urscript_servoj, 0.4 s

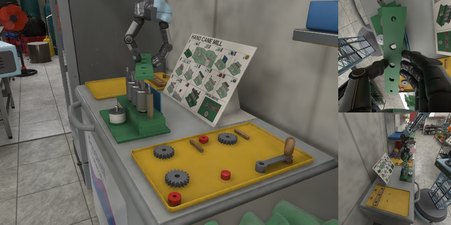R joints 6 27 -32 118 19 51 -9, 495 -272 1106, -13 11 -99, 75 -64 -17, 30, tips 0 -28 175, 30 25 177, 0 26 177, -30 26 178. Torso joints 631. Base. Camera -67 -924 1286, 65 65 -39, 70 -71 0
servoj([0.1094, 0.4639, -0.5572, 2.0591, 0.3271, 0.8818, -0.1640])
rq_move(204)
set_thumb([0.000, -0.028, 0.175])
set_index([0.030, 0.025, 0.177])
set_middle([0.000, 0.026, 0.177])
set_ring([-0.030, 0.026, 0.178])
set_torso([0.631])
set_base([0.000, 0.000, 0.0000])

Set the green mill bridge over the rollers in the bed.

servoj([-0.0002, 0.3754, -0.4900, 2.1750, 0.2228, 0.8220, -0.2438])
rq_move(229)
set_thumb([0.000, -0.004, 0.166])
set_index([0.030, 0.015, 0.174])
set_middle([0.000, 0.014, 0.174])
set_ring([-0.030, 0.014, 0.174])
set_base([0.000, 0.000, 0.0001])
